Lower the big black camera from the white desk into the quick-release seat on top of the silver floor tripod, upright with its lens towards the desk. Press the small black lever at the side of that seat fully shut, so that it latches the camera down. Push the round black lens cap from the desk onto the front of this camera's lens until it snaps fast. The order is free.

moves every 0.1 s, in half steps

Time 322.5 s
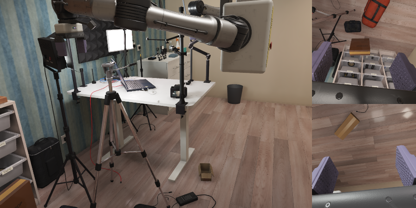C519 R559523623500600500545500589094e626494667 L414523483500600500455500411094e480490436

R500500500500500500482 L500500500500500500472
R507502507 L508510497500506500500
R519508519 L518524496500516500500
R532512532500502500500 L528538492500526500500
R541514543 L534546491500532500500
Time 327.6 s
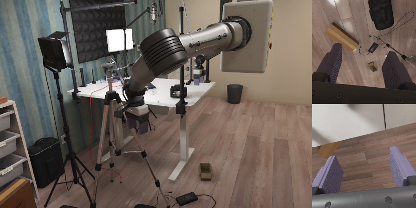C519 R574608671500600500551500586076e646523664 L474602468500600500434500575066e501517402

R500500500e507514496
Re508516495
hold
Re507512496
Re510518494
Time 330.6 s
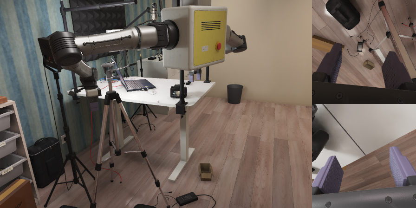C519 R571608698500600500576500564076e641537661 L410602540500600500462500593066e414517468

B526509477
B515505487
hold
hold
hold
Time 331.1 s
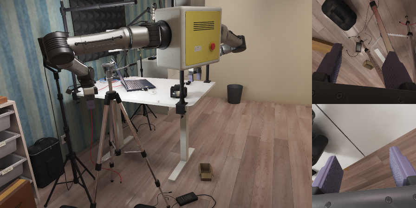C519 R572608700500600500579500561076e639537660 L403602549500600500467500594066e403517478

hold
hold
hold
hold
R497500507500506500500 L518526496500510500500
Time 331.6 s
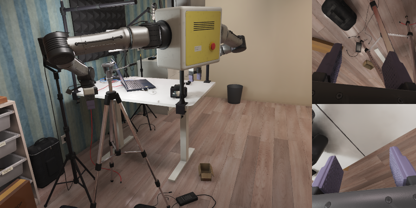C519 R572608700500600500579500561076e639537660 L403602549500600500467500594066e404517478

R492500517500512500500 L537552491500522500500
R490498525500518500500 L554572488500532500500
R486498527500522500500 L560582486500536500500
R486498530500522500500 L562586485500536500500
R484498531500524500500 L560586484500536500500
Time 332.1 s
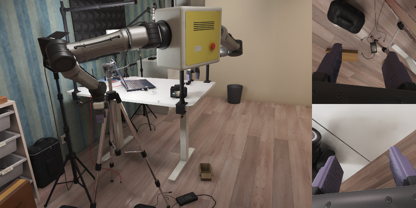C519 R568607708500600500589500545076e634544661 L418623546500600499498501600066e401524484

R485498533500524500500 L560586484500538500500
R487500532500524500500 L563588484500538500500e501558535
R484500531500524500500 L562586485502536499500
R483500534502524499500 L563586484502536499500
R478502537502524499500 L560586484500536500500
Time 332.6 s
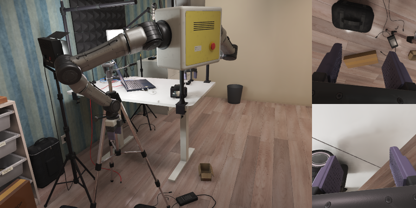C519 R564608716501600500597499523076e627551664 L435647542500600500532500595066e402540495

R474506542500524500500 L562586485500536500500
R470508547500524500500 L562586485500536500500e528576530
R465510550501524502500 L560586484500538500500e533578527
R463512551501524502500 L562586483500538500500
R462514552500524500500 L562584485500536500500
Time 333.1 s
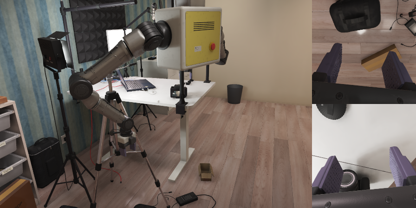C519 R555610730500600499600500500076e611558669 L452671537500600500563500578066e409560505

R460512553502522499500 L560584486500536500500
R462512552502522499500 L560586486501536502500e555572527
R465514550500524500500 L560586484500536500500e563572518
R466512547500522500500 L562584483500536500500
R471510541502518499500 L553574486500532500500
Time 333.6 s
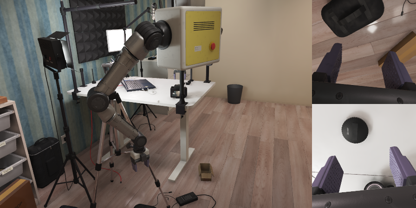C519 R545614743500600499598500480076e591559675 L469695533500600500585500552066e424580513

R476506534503514501500 L541558491500526500500
R487504517 L523532495500514500500
R496504505500502500500
L500500496500500500500
hold
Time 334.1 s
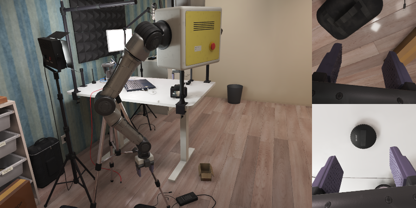C519 R543615746500600500597500475076e583558677 L473701532500600500590500544066e432586516

R500502500
R500518500
R499538498
R498556497
R500562496e470520490
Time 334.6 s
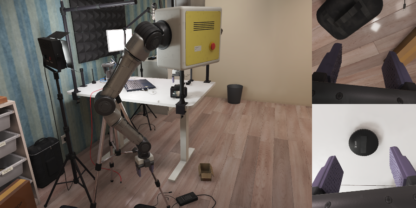C519 R542622746500600499597500475076e580560676 L473701532500600500590500544066e431586516

R501558497
R499552498
R498540501
R500530500
R501516502
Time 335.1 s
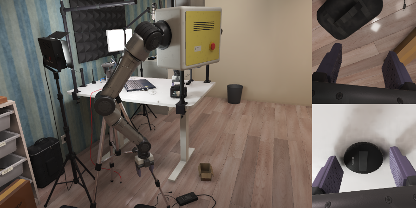C519 R543635746500600499597500475076e572562675 L473701532500600500590500544066e431586516

R500506500
R500500500
R500500500502500499460
R500500500500500500460
R500500500500500500460
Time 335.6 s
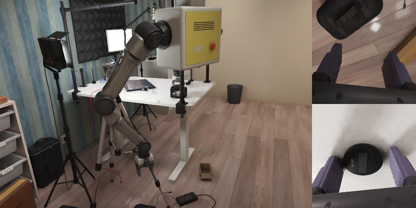C519 R542636746500600500597500475076e571562675 L473701532500600500590500544066e431586516

hold
hold
hold
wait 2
R500500500500500500460
R500500500500500500460
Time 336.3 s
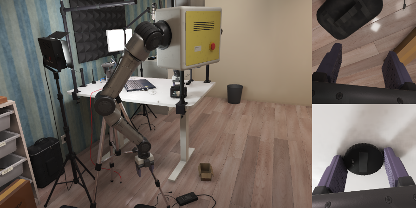C519 R542636746500600500597500475061e572562675 L473701532500600500590500544066e431586516

R500500500500500500490
R500500500500500500490
R500500500500500500490
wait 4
R500476500
R500452500
R502434492 L501500502
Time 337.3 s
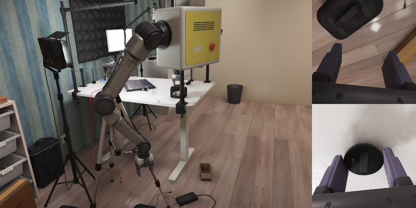C519 R542632746500600500597500475058e576562675 L473701532500600500590500544066e431586516

R502426480
R500428462e568506488
R501438448
R501450448
R501462460
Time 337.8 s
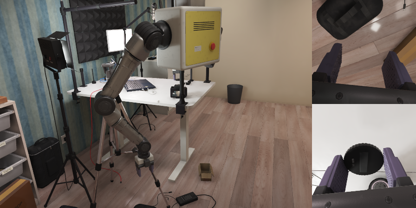C519 R543614737500600501597500475058e594563672 L473701532500600500590500544066e431586516

R501478478
R500492493
hold
hold
hold
Le506502475
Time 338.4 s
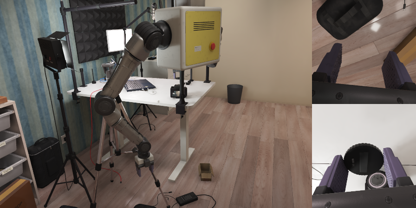C519 R543610733500600500597500475058e597562671 L473701532500600500590500544066e431586516

Le513506452
Le517508445
Le520508445
Le524508447
Le528508450
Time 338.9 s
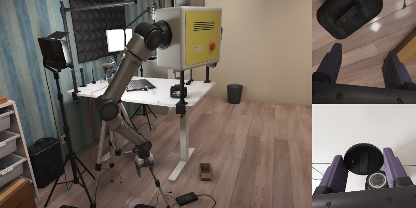C519 R543610733500600500597500475058e597562671 L473701532500600500590500544066e436588502

Le530508453
Le533508454
Le535508455
Le537508458
Le541508460
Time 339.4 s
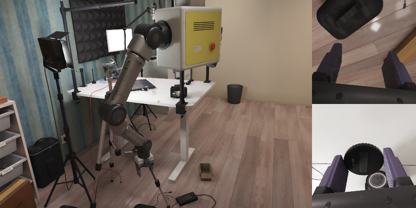C519 R543610733500600500597500475058e597562671 L473701532500600500590500544066e445590490

L501500502e545508463
Le547508466
Le549508469
Le552508470
Le554508473
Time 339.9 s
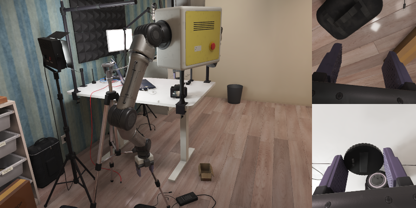C519 R543610733500600500597500475058e597562671 L473701532500600500590500544066e458592482

Le556508477
Le561508481
Le563508484
Le565508490
Le567508494
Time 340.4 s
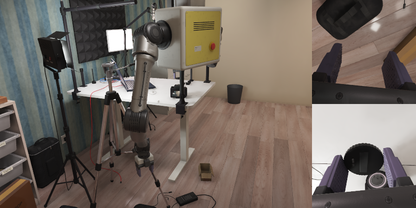C519 R543610733500600500597500475058e597562671 L473701532500600500590500544066e474594477

L500500500e553506498
Le526502500
hold
hold
hold
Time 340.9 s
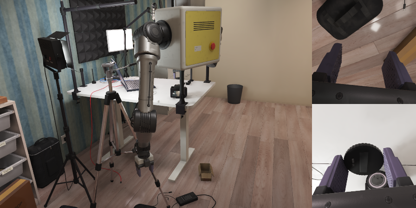C519 R543610733500600500597500475058e597562671 L473701532500600500590500544066e481595477

hold
B499500495
B499500485
B498499471
B497498457
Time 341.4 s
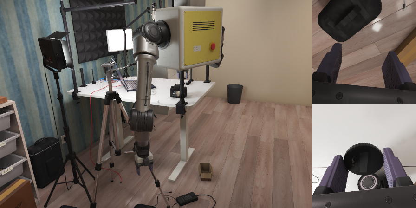C519 R551610732500600500596500471058e602562669 L472701535500600500592500540066e478595479

B496498446
B495498437
B495498431
B495497427
B496497426
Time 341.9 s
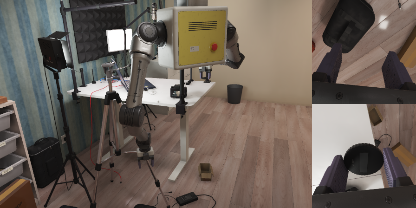C519 R597610723500600500586500449058e631562649 L474701550500600500599500517066e466595494

B496497428
B496497432
B497496440
B498497450
B498498463
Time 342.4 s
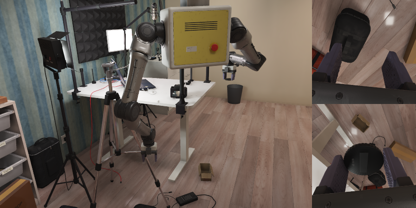C519 R640610703500600500571500430058e655562623 L479701565500600500600500493066e458595513

B499499476
B499499489
hold
hold
hold
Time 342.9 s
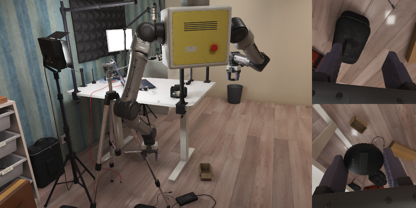C519 R647610699500600500568500427058e659562618 L480701568500600500599500489066e457595516

hold
hold
R496500498500498500500 L501474513497490499500e479494504
R493498497500496500500 L502444529497478499500e455488511
R489498497500494500500 L498424542496472500500e452484511
R487498498500492500500 L500414545494468499500
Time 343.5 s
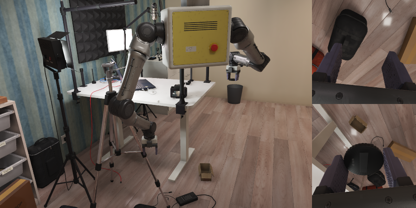C519 R646610698500600500570500428058e659562618 L480690573500600498600500502066e450593518

R488498496500492500500 L505410546493464497500
R490498495500492500500 L505408546493464497500
R487498494500492500500 L503408547492464498500e502502503
R482496494500490500500 L502408548493464500500e511508507
R482496494500490500500 L504408552494464499500e513512513
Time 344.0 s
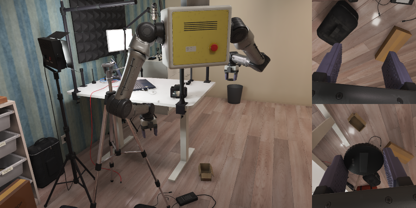C519 R642609697500600500576500434058e660563617 L481665585504600492594499535066e448592518

R484496493500490500500 L505410553494468499500e515514524
R484498493500490500500 L510420565497478499500e516518542
R482498494500490500500 L515432578503490501500e517522558
R483498496498490501500 L520446589507502503500e517524572
R482496494498490501500 L525454593509510504500e516522582
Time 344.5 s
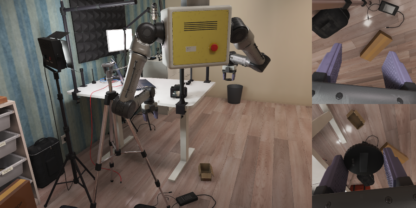C519 R637608695500600500581500442058e659563617 L484645604504600494587499549066e452597531

R482496494500490500500 L526458595511512503500e515516585
R482498494500490500500 L523458594511514503500e516512587
R482498494500488500500 L523458594509514504500e517508588
R482496494500488500500 L525458593509514504500e518502590
R484496493500490500500 L524458596511514503500e517496588
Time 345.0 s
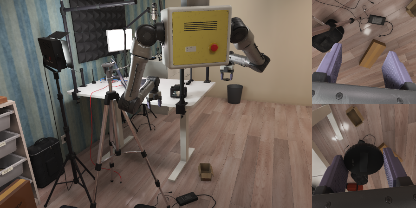C519 R632607694500600500587500451058e659563616 L490634630501600502593498537066e457600555

R484498493500490500500 L523458594511514503500e519492587
R482498494500490500500 L525458593511514503500e521488586
R482496494500490500500 L525458593511514503500e521484586
R482496494501490502500 L526458595511512503500e519480584
R484498493499490503500 L525458593511512503500e521474583
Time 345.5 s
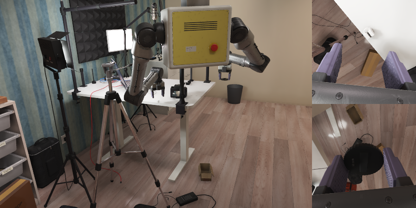C519 R628607692501600500591500458058e659564616 L496624653499599511597498526066e462596579

R484498493498490501500 L525456593511514503500e522470581
R482496494500490500500 L524456596511514503500e524466580
R482496494500490500500 L524458596511514503500e525462579
R482496494500490500500 L525458593511514503500e526458576
R482498494500488500500 L528456591509514504500e529454574
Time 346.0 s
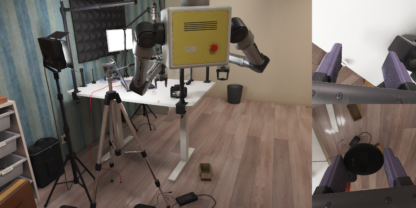C519 R624606690500600500594500467058e659564617 L503612679499598521599499513066e469587600

R484498493500490500500 L537458583507514503500
R485498495500492500500 L561468549497518502500
R487498494500492500500 L587480512485522502500
R489498493500492500500 L601488484475522501500
R492498495500494500500 L601490473473522502500e546458540
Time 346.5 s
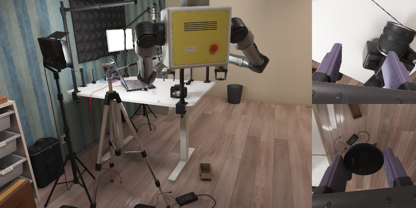C519 R619605689500600500597500476058e658564617 L519604692500599517600501496066e482575616

R492498498500494500500 L587492474477520500500e527454540
R489498497500494500500 L565494479481514500500e521458534
L537498487488508500500e513476518
hold
hold
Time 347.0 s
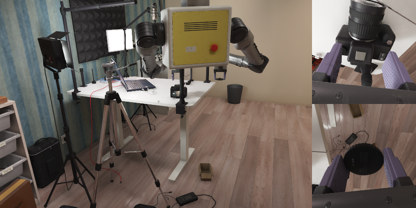C519 R617605688500600500598500480058e658565617 L537602687500600500598500482066e487567623

hold
hold
hold
R500500500 L499518498
L496534498
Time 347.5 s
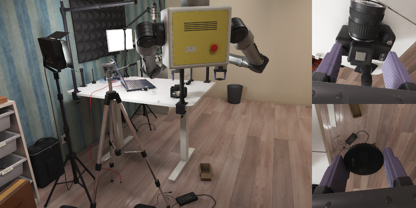C519 R618605688500600500598500480058e658565617 L537604687500600500598500482066e487567622

L495544496
L499544498
L500538500
L502528499
L500516500
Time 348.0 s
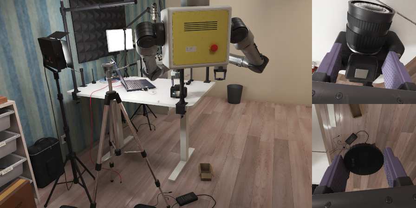C519 R617605688500600500598500480058e658565617 L536613686500600500598500482066e488570620

hold
L500500500
L500500500500500500460
L500500500500500500460
L500500500500500500460
hold
L500500500500500500460
